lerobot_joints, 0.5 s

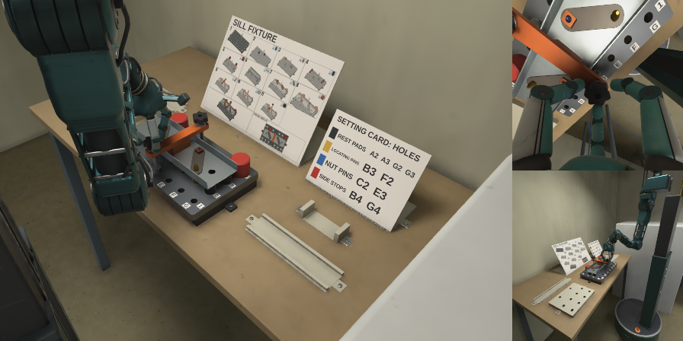R joints -71 5 119 -29 -95 -142, 245 307 142, 0 -1 -100, -92 -38 0, 46, tips 0 -32 152, 27 16 152, -27 16 153. Torso joints 809. Base. Camera -11 -527 776, 42 63 -66, 84 -55 1
{"j1.pos": -70.6, "j2.pos": 4.6, "j3.pos": 119.3, "j4.pos": -28.9, "j5.pos": -94.5, "j6.pos": -142.0, "grip.pos": 31, "thumb_x.pos": 0.0, "thumb_y.pos": -31.6, "thumb_z.pos": 152.5, "index_x.pos": 27.0, "index_y.pos": 15.6, "index_z.pos": 152.3, "middle_x.pos": -27.2, "middle_y.pos": 15.7, "middle_z.pos": 152.6, "t1.pos": 808.6, "forward.pos": 0.0, "left.pos": 0.0, "turn_left.pos": 0.0}

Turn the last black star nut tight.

{"j1.pos": -65.0, "j2.pos": 1.6, "j3.pos": 123.0, "j4.pos": -9.9, "j5.pos": -85.9, "j6.pos": -168.0, "grip.pos": 15, "thumb_x.pos": 0.0, "thumb_y.pos": -26.2, "thumb_z.pos": 152.5, "index_x.pos": 21.2, "index_y.pos": 12.6, "index_z.pos": 152.4, "middle_x.pos": -20.4, "middle_y.pos": 11.7, "middle_z.pos": 152.6, "t1.pos": 808.6, "forward.pos": 0.0, "left.pos": 0.0, "turn_left.pos": 0.0}
